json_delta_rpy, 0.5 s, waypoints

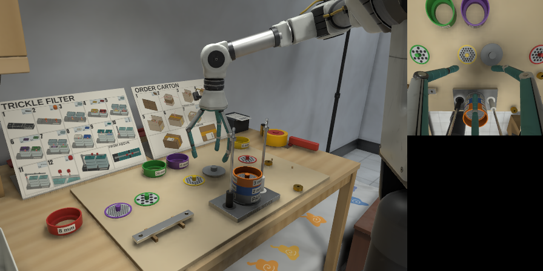R 378 -448 939, -1 1 -100, -90 -43 0, 92, tips 0 -53 200, 45 26 200, -46 26 199. Base. Camera 209 391 1301, 22 -92 -33, -97 -24 2

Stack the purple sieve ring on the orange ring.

{"arm": {"position": {"x": 147.8, "y": -102.0, "z": -39.5}, "rotation": {"roll": -0.4, "pitch": -0.4, "yaw": 0.0}, "thumb": {"thumb_x": 0.0, "thumb_y": -0.4, "thumb_z": 0.0}, "index": {"index_x": 0.6, "index_y": 0.4, "index_z": 0.0}, "middle": {"middle_x": -0.2, "middle_y": 0.5, "middle_z": 0.0}}, "base": {"forward": 0.1, "left": 0.0, "turn_left": 0.0}}
